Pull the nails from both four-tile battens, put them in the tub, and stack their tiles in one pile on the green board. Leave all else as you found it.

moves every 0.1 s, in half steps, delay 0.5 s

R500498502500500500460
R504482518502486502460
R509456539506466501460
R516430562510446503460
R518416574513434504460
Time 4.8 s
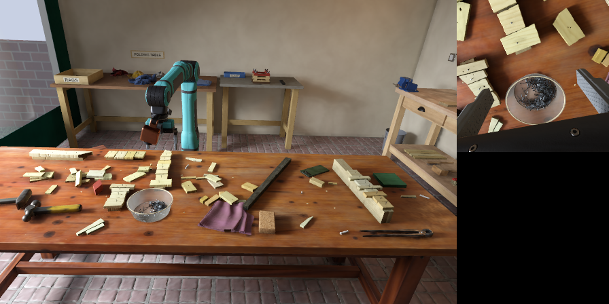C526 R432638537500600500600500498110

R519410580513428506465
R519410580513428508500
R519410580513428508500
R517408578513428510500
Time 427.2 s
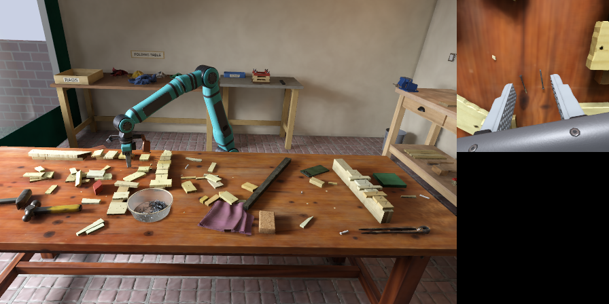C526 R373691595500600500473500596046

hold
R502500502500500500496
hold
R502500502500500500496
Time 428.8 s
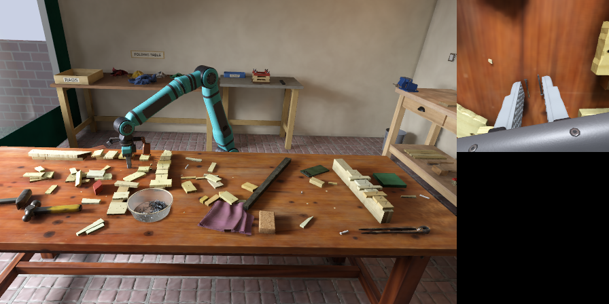C526 R373694595501600500473500596025

hold
R500500502500500500496
hold
R500500502500500500497
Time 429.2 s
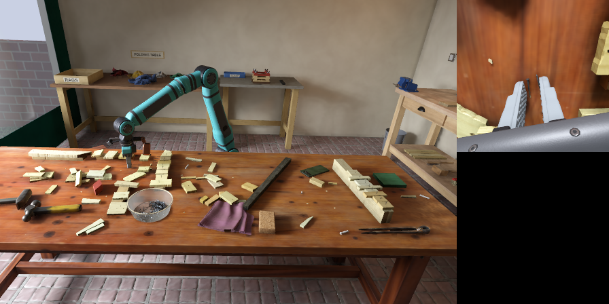C526 R373694595500600500473500596019

hold
R502500502500500500497
hold
hold
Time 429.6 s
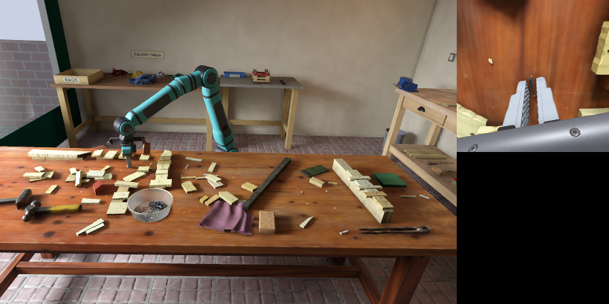C526 R373694595500600500473500596011

hold
hold
hold
hold
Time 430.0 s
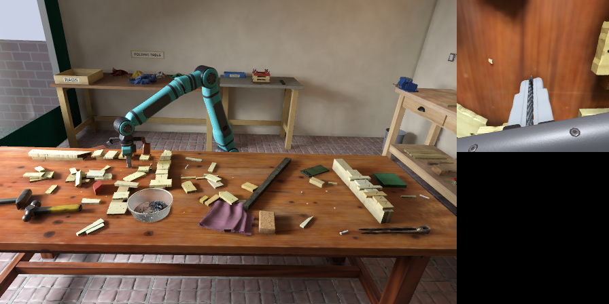C526 R373694595500600500473500596004

hold
hold
hold
hold
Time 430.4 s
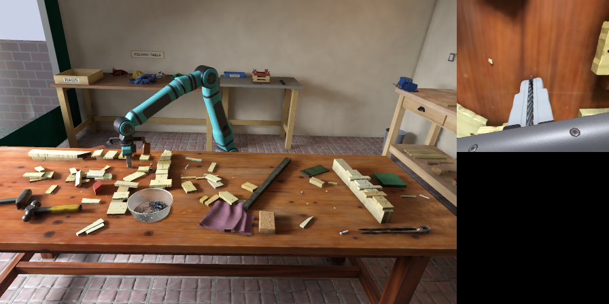C526 R373694595500600500473500596004

hold
R504484501
R508464503
R517438504
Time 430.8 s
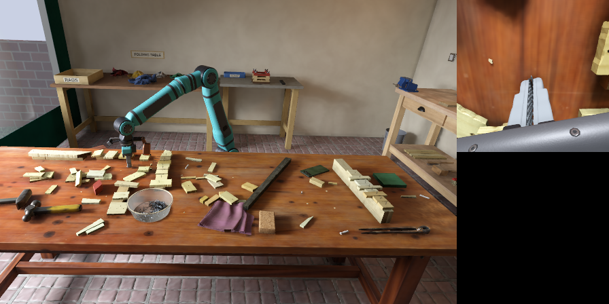C526 R373694595500600500473500596004

R523422507
R527416508
R530418510
R525432507
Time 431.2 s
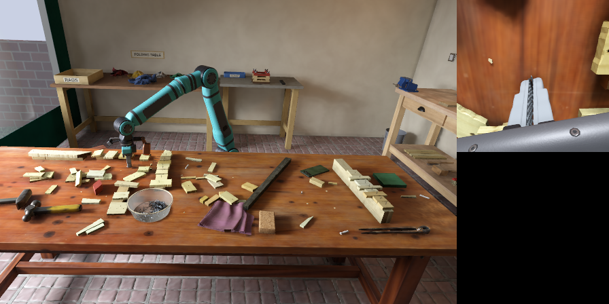C526 R373694595500600500473500596004

R519450506
R511470505
hold
hold
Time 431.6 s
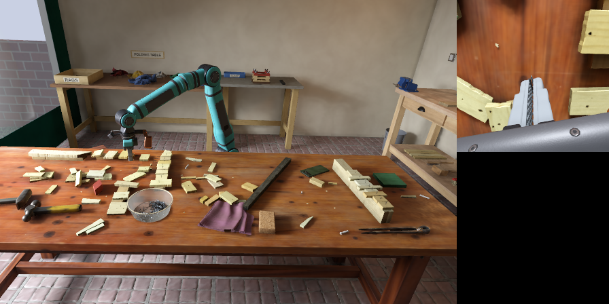C526 R376683596500600500473500596004

R502496502
hold
hold
hold
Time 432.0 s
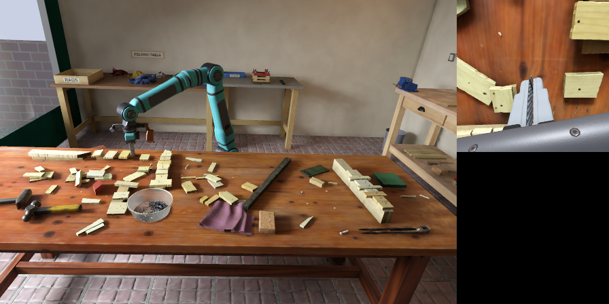C526 R378675597500600500473500596004

hold
hold
hold
hold
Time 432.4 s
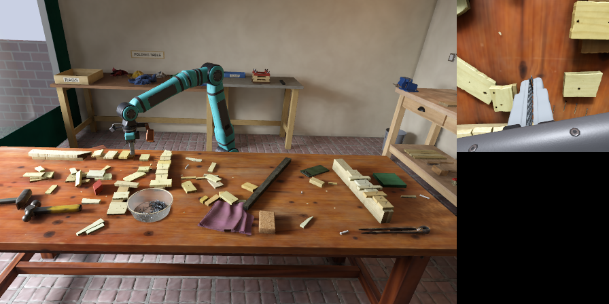C526 R379675597500600500473500596004

hold
hold
hold
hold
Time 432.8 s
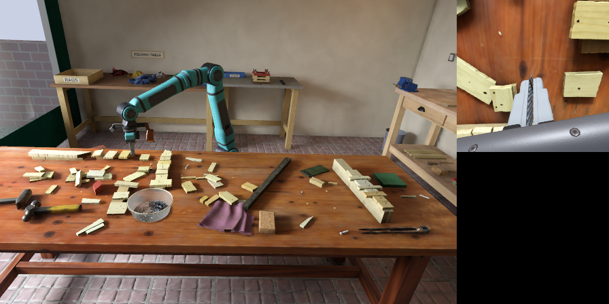C526 R379675597500600500473500596004

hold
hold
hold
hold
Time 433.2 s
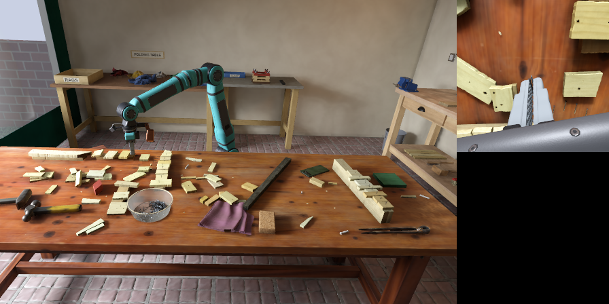C526 R379675597500600500473500596004

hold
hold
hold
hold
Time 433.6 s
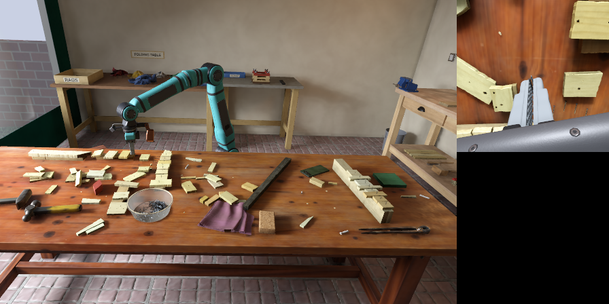C526 R379675597500600500473500596004

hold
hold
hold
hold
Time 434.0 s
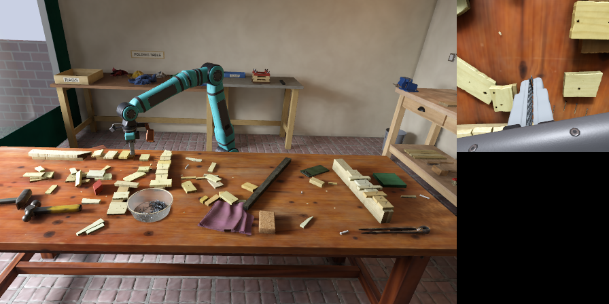C526 R379675597500600500473500596004

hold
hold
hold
R519488463498502502500
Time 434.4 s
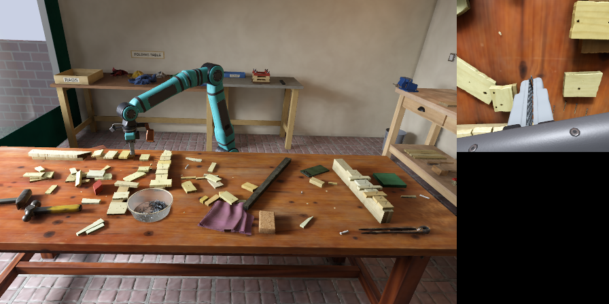C526 R379675597500600500473500596004

R536480422498504502500
R553480382500506502500
R560484361500506500500
R563490350500506500500
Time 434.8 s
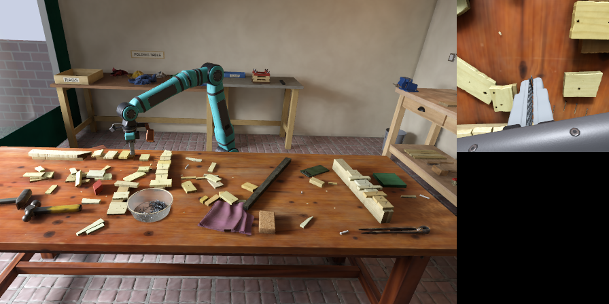C526 R379675597500600500473500596004

R566492346498506500500
R566496346498506500500
R568496346498506498500
R568498346498508498500
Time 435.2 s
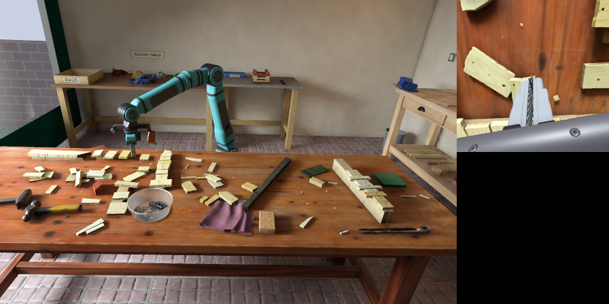C526 R384673585499600500475500597004

R568498344498508500500
R568498344498508500500
R568496344498506500500
R568498346498506500500
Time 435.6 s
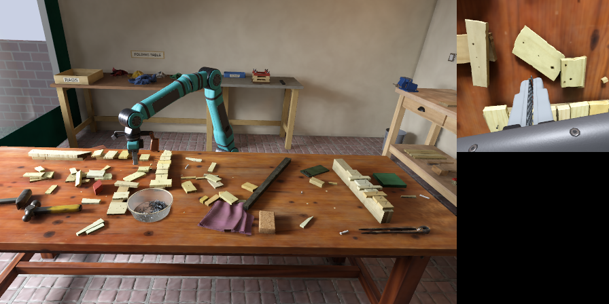C526 R393672561499600501479499598004

R566500348498506500500
R563512354498506500500
R559528367498506500500
R548548391
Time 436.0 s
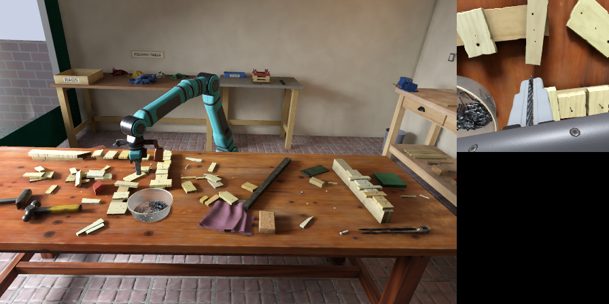C526 R404672537499600500483500599004

R539562414
R525566444
R516562470
R508546487
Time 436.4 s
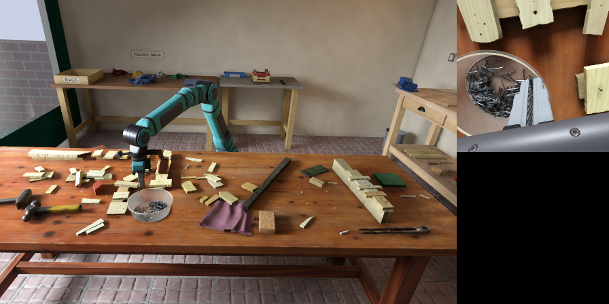C526 R413673513499600500486500599004

R503532496
R502516500
hold
hold
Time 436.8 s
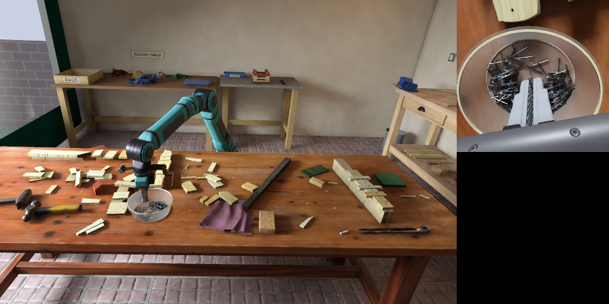C526 R419684499499600500488500599004

hold
hold
hold
hold
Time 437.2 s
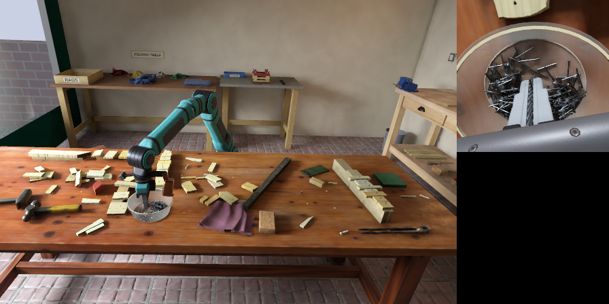C526 R420689498499600499488500599004

hold
hold
hold
hold
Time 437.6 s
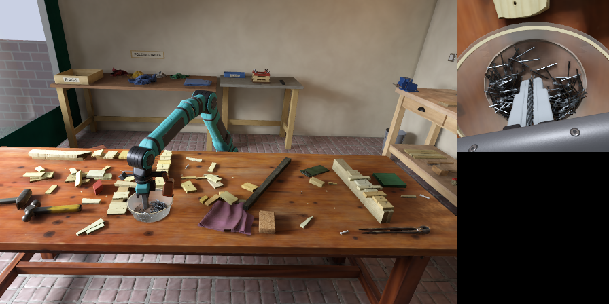C526 R420689499499600499488500599004

hold
hold
R502498502500500500521
hold
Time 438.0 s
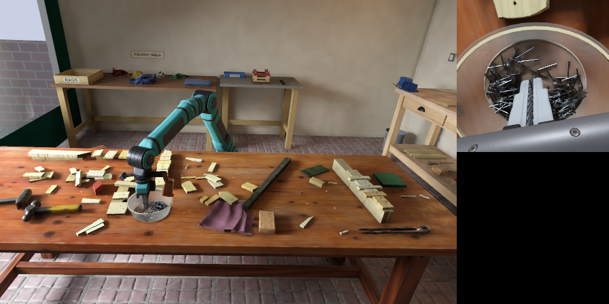C526 R419689499499600499488500599004

hold
R502496502
hold
hold
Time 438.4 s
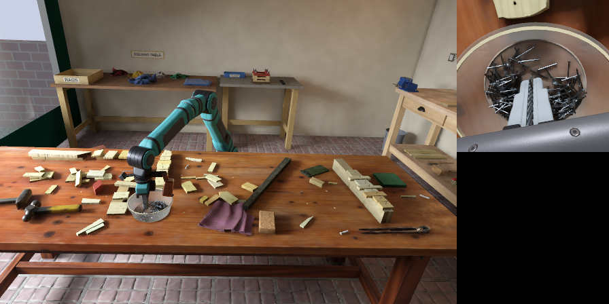C526 R419689499499600499488500599004

hold
hold
hold
hold
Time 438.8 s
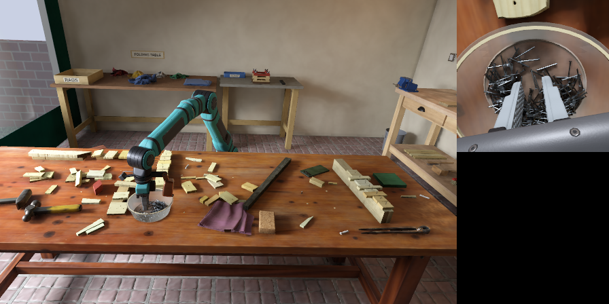C526 R420689499499600500488500599025

hold
hold
hold
hold
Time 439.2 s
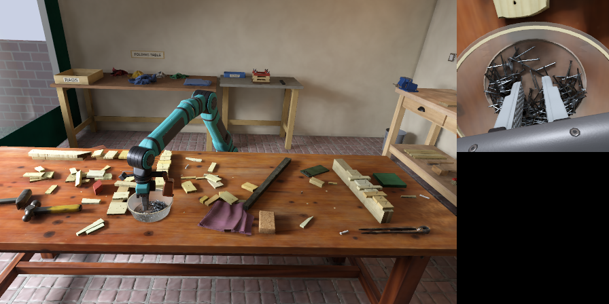C526 R420689499499600500488500599025

hold
hold
hold
hold
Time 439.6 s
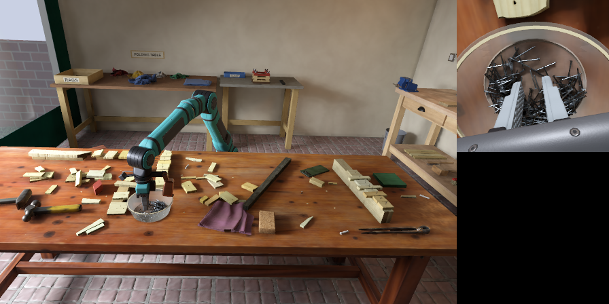C526 R420689499499600500488500599025

R500454512500502500503
R500416526500502500511
R495398555500502500500
R491412586502502500508
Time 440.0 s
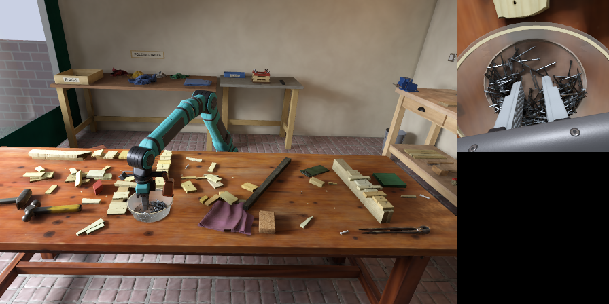C526 R420689499499600500488500599025

R488442619502504500500
R485464643502504500508
R483480660500504500500
R483488670500504500508
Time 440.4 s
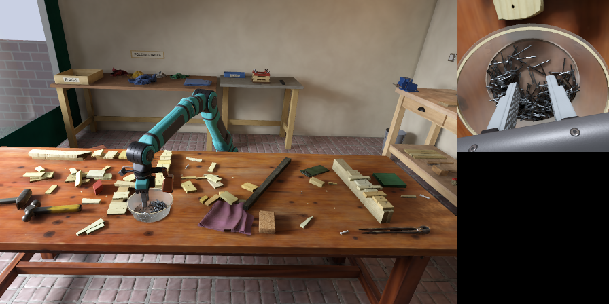C526 R419680502500600499488500599036

R481494674500504500500
R483496676500504500508
R483498676500506500500
R481498674500506500508
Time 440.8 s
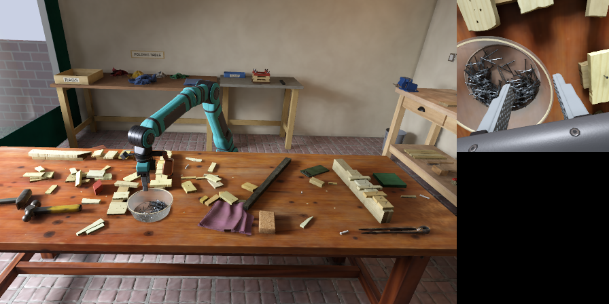C526 R417673518500600500490500599052

R481498674502506500500
R481496674502504500508
R481496676502504500500
R481496676502504500508
